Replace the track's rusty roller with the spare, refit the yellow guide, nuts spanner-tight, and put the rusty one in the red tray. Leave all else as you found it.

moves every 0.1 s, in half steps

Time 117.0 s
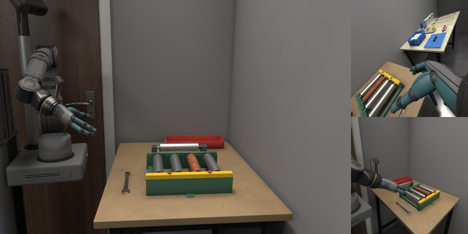C512 R429554471575544549539530413081t513490603i518589604m503590605e368502544

R502500499
R503496501
R503484501e500484500
R503466501e500466500
R502448499e500450500
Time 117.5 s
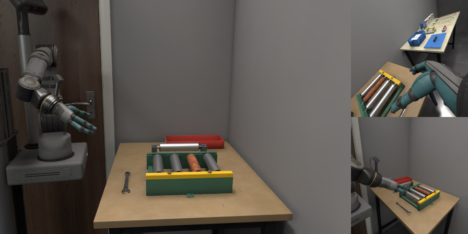C512 R429552472575544549540530413081t513490603i518589604m503590605e368501544

R502434499e499444503
R502432499e499444503
R502436499e499444503
R502444499e500444500
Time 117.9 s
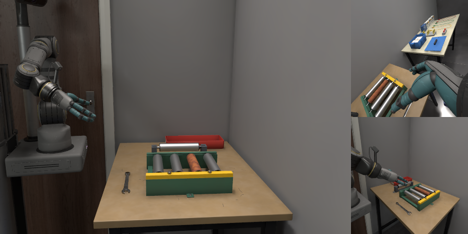C512 R429542471575544549539530413081t513490603i518589604m503590605e368492544

R502446499e500444500
R503446501e500444500
R503444501e500444500
R503448501e501444497
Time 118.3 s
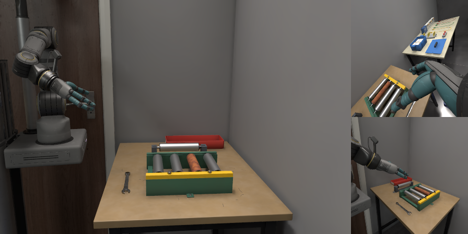C512 R429533471575544549539530413081t513490603i518589604m503590605e368483544

R502462499e502448495
hold
hold
hold
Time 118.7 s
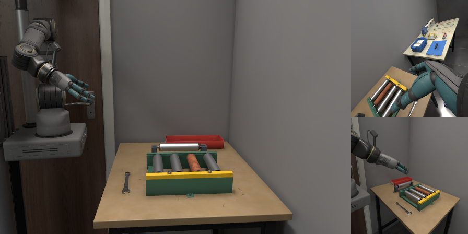C512 R429529471575544549539530413081t513490603i518589604m503590605e368476544

hold
E501500
E514504
E541511
E576521
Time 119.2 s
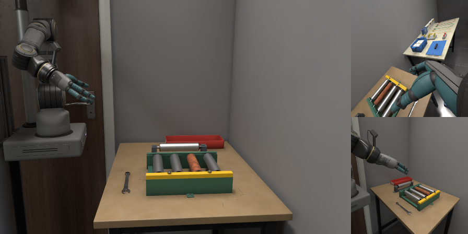C512 R429529471575544549539530413081t513490603i518589604m503590605e368476544

E606529
E620532
E615531
E590524
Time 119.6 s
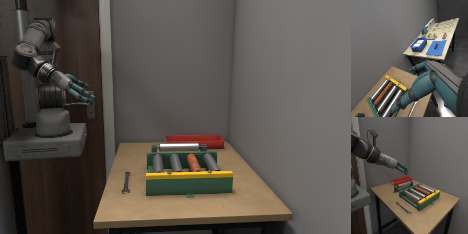C512 R429529471575544549539530413081t513490603i518589604m503590605e368476544

E555515
hold
hold
hold
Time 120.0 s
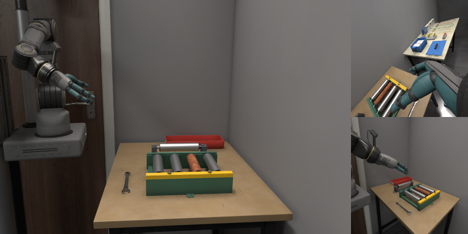C512 R429529471575544549539530413081t513490603i518589604m503590605e368476544

hold
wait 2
B501499500
B508497498
B518492494
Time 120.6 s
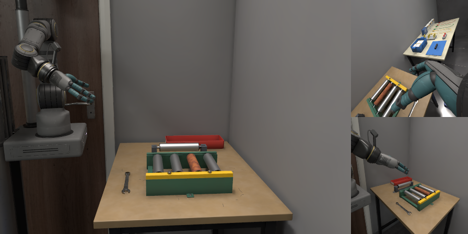C512 R430528471576543549539530413081t513490603i518589604m503590605e369476543

B530487490
B541482487
B550478484
B556475482
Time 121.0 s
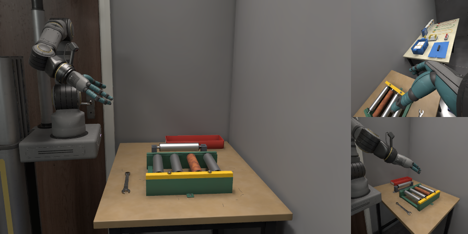C512 R447529464577544546536530412081t513490603i518589604m503590605e386476539

R502500499 B560473480
B562472480
B561473480
B557474481
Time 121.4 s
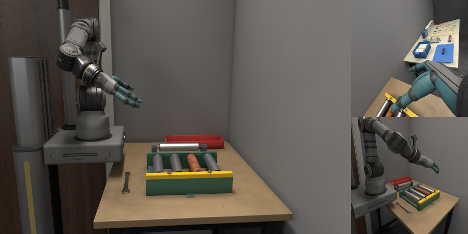C512 R469529453580544542530530410081t513490603i518589604m503590605e413476532

B551477483
B544481486
B534485489
B523490493
